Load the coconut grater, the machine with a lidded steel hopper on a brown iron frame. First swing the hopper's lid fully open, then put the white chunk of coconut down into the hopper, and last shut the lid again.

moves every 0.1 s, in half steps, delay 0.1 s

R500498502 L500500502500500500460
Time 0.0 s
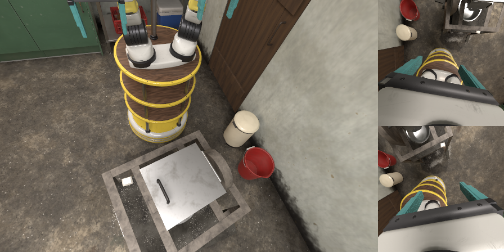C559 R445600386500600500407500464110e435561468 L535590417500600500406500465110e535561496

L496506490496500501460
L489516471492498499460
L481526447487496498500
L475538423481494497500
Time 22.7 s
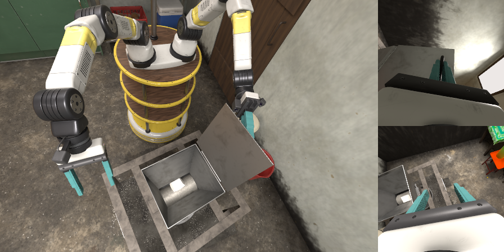C559 R453652276519585451407500464077e436600398 L565622311493500400500400500010e553579454

L431478463516500475500
L421484457518500473500
L419492455517500471500
L417502453517500471500
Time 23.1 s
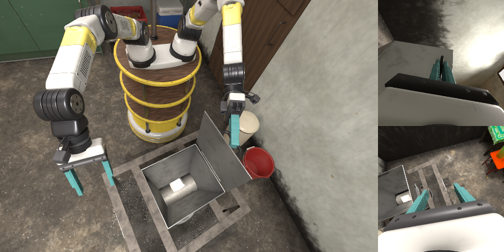C559 R453653276519585451407500464077e436601398 L549619302494514401479403488010e544578452

L417512453517500471500
L421522457519500470500
L424530458517500471500
L426538460517500471500
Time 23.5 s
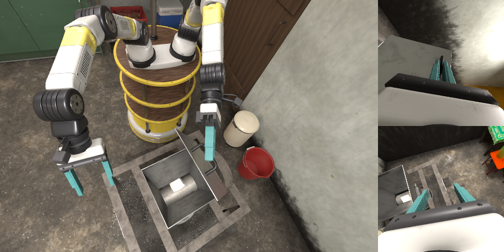C559 R453653276519585451407500464077e436601398 L531623291500529404457414474010e530581444

L428546462517500471500
L435554467517502471500e460558444
L440560468517502471500e466566443
L447570473517502471500e464574443
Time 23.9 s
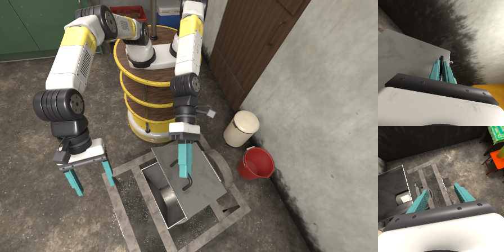C559 R453653276519585451407500464077e436600398 L516635282509542410438431462010e516591433

R503498504 L451576476518502473500e464580445
L460578481516502473500e469584449
L469576485514502475500
L478560492511502480500
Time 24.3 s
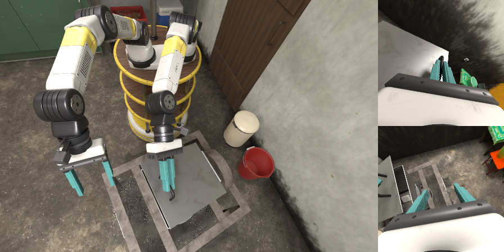C559 R453653276519585451407500464077e436600398 L506653276519551416424453454010e507607422

L487542496508502486500
L492528499505502491500
L494526499503502493522
L496516501
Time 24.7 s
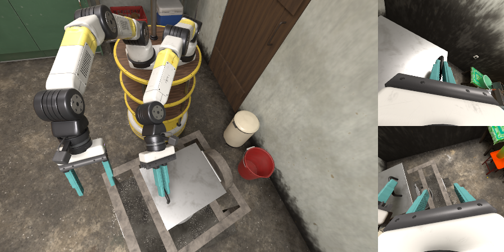C559 R453653276519585451407500464077e436600398 L504663275525554420420465451010e503618417

L496504503500502500500
hold
L498504502
R501496504
